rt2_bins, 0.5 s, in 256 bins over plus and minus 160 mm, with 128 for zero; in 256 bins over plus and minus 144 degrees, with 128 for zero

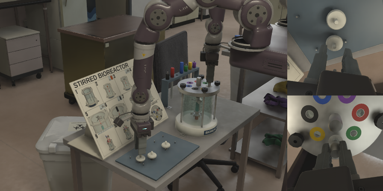R 300 3 239, 0 0 -100, 57 -82 0, 17. L 333 411 71, 1 0 -100, -86 51 0, 29. Base. Camera -426 1274 782, 60 -69 -40, -76 -65 0

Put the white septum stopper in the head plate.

0 126 127 106 128 128 128 255 128 128 128 128 128 128 176 128 128 128
